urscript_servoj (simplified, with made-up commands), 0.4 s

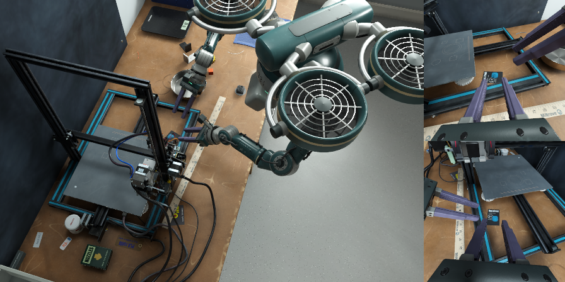R joints 9 59 -28 127 36 -53 -153, 385 -185 105, 66 30 -68, 42 -91 0, 33. L joints 50 17 -81 88 29 -33 -152, 405 -109 67, 47 -67 -57, -82 -57 0, 33. Torso joints 521. Camera 694 712 1472, -22 -46 -86, -88 47 -2
right: servoj([0.1614, 1.0309, -0.4940, 2.2224, 0.6319, -0.9173, -2.6739])
right: rq_move(149)
left: servoj([0.8772, 0.2921, -1.4186, 1.5382, 0.5125, -0.5781, -2.6526])
left: rq_move(150)
set_torso([0.521])

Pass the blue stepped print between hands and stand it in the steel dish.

right: servoj([0.1575, 1.0310, -0.4939, 2.2178, 0.6312, -0.9115, -2.6765])
left: servoj([0.8859, 0.2201, -1.4494, 1.4071, 0.5207, -0.5132, -2.6607])
